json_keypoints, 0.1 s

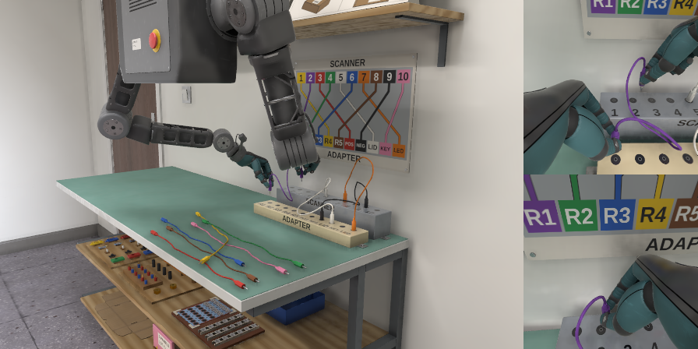R 533 135 143, 18 51 -84, 94 -34 -1, 0, tips 15 37 124, 16 58 126, 7 45 63, -10 43 56. L 434 200 103, 14 -54 -83, -96 -26 0, 0, tips 15 -36 124, 16 -59 126, 7 -44 66, -10 -42 58. Base. Camera -510 -971 444, 60 77 -20, 79 -61 0
{"right": {"points": [511.4, 74.3, 244.2, 523.1, 138.6, 143.0, 542.0, 131.9, 142.9], "thumb": [15.2, 36.7, 123.9], "index": [16.1, 58.1, 125.9], "middle": [6.7, 45.1, 62.8], "ring": [-9.9, 43.1, 55.8]}, "left": {"points": [417.3, 264.8, 202.9, 424.8, 197.8, 103.1, 444.1, 203.1, 103.0], "thumb": [14.9, -36.4, 124.3], "index": [15.6, -58.7, 126.0], "middle": [6.7, -44.0, 65.7], "ring": [-9.7, -42.2, 58.2]}, "base": [0.0, 0.0, 0.000]}

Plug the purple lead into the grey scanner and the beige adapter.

{"right": {"points": [516.2, 77.1, 225.5, 529.6, 145.8, 127.5, 548.7, 138.8, 127.3], "thumb": [17.1, 48.1, 120.0], "index": [17.7, 46.0, 121.2], "middle": [6.6, 45.2, 63.2], "ring": [-9.9, 43.1, 55.7]}, "left": {"points": [418.6, 266.0, 187.2, 426.2, 197.8, 88.2, 445.5, 203.1, 88.1], "thumb": [16.0, -43.8, 122.3], "index": [16.5, -50.9, 123.5], "middle": [6.5, -43.9, 66.1], "ring": [-9.8, -41.4, 59.0]}, "base": [-0.1, 0.1, 0.000]}
